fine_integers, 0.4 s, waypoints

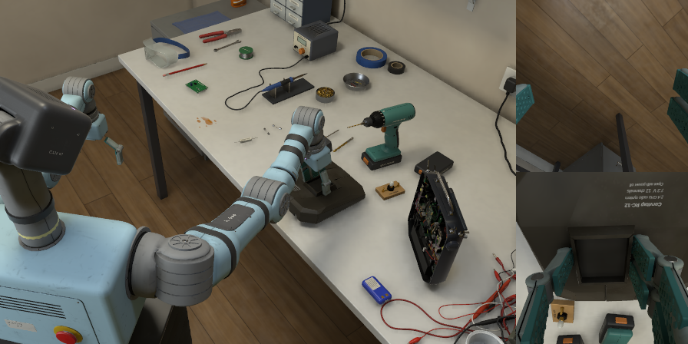R 574 -395 78, 16 -17 -97, 73 68 0, 55. L 552 212 72, 0 0 -100, 0 100 0, 120. Camera -433 -416 1043, 72 13 -68, 18 -98 0
57379,-39542,7756,11635,26808,-1307,5543,55226,21164,7244,-2,-31393,6,12000

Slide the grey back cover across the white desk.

54544,-42720,7737,6596,28398,-702,4645,55170,21194,7317,0,-31408,-6,11999
